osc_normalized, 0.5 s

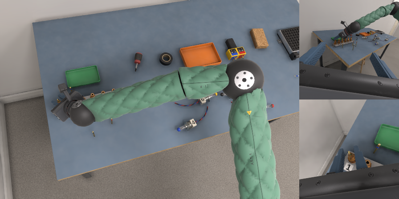R 946 -249 80, 76 -1 -66, -1 -100 0, 24. L 755 178 244, 19 -98 -7, -98 -18 -5, 110. Camera 524 -105 998, 15 -38 -91, -79 -60 12

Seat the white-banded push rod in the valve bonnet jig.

[-0.252, 0.014, 0.251, -0.006, 0.003, 0.296, 0.56, -0.004, 0.002, 0.003, 0.000, 0.000, 0.000, -1.00]
